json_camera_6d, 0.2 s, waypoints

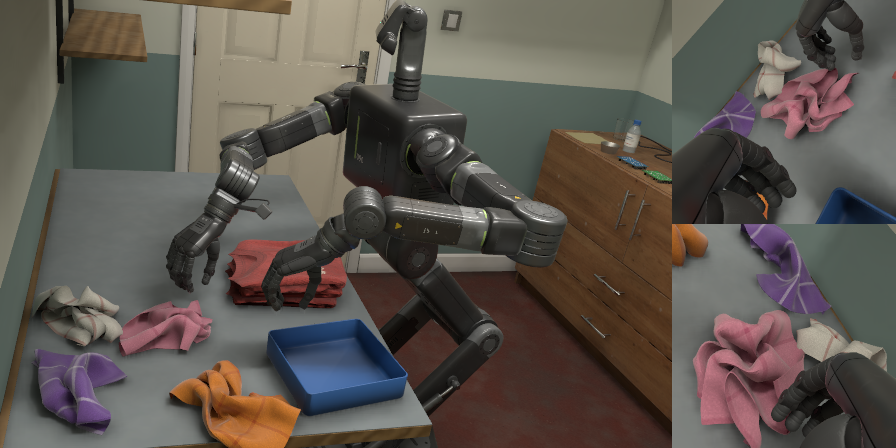R -282 118 1440, -13 91 40, -64 23 -73, 28, tips 15 25 124, 21 68 126, 4 68 126, -12 69 122, -28 71 109. L -80 136 1274, -13 91 40, 99 15 -2, 28, tips 15 -25 124, 21 -68 125, 4 -68 125, -13 -69 121, -28 -71 109. Base. Camera 784, 13 -91 -40
{"right": {"position": [-0.282, 0.118, 1.440], "rotation": [0.759, 0.352, -0.548, -0.638, 0.231, -0.735], "gripper": 0.028, "thumb": [0.015, 0.025, 0.124], "index": [0.021, 0.068, 0.126], "middle": [0.004, 0.068, 0.126], "ring": [-0.012, 0.069, 0.122], "little": [-0.028, 0.071, 0.109]}, "left": {"position": [-0.080, 0.136, 1.274], "rotation": [0.079, -0.393, 0.916, 0.989, 0.148, -0.022], "gripper": 0.028, "thumb": [0.015, -0.025, 0.124], "index": [0.021, -0.068, 0.125], "middle": [0.004, -0.068, 0.125], "ring": [-0.013, -0.069, 0.121], "little": [-0.028, -0.071, 0.109]}, "base": [0.000, 0.000, 0.000]}

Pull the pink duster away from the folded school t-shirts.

{"right": {"position": [-0.283, 0.122, 1.438], "rotation": [0.759, 0.350, -0.550, -0.638, 0.226, -0.736], "gripper": 0.027, "thumb": [0.015, 0.025, 0.124], "index": [0.021, 0.069, 0.125], "middle": [0.004, 0.069, 0.125], "ring": [-0.012, 0.069, 0.122], "little": [-0.028, 0.071, 0.109]}, "left": {"position": [-0.079, 0.137, 1.272], "rotation": [0.081, -0.391, 0.917, 0.989, 0.148, -0.025], "gripper": 0.027, "thumb": [0.015, -0.026, 0.125], "index": [0.021, -0.069, 0.125], "middle": [0.004, -0.069, 0.126], "ring": [-0.013, -0.069, 0.121], "little": [-0.028, -0.071, 0.109]}, "base": [0.000, 0.000, 0.000]}
